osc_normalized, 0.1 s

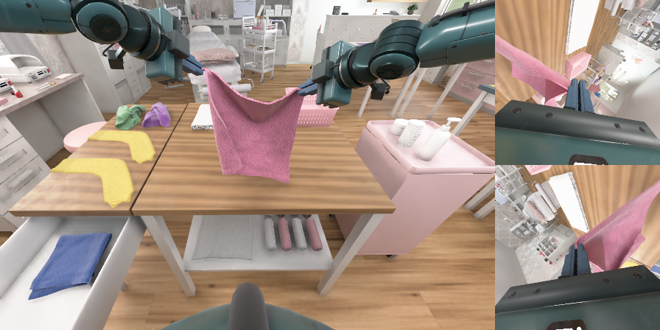R 603 -138 1111, 75 40 -53, -61 12 -78, 3. L 598 116 1160, 75 -39 -53, 58 1 82, 2. Base. Head 0 40. Camera 114 0 1281, 77 0 -64, 0 -100 0

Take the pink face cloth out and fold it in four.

[-0.017, -0.012, 0.049, -0.068, -0.033, 0.001, 0.99, -0.021, 0.030, -0.032, 0.000, 0.000, 0.000, 1.00, 0.000, 0.000, 0.000, 0.000, 0.000]
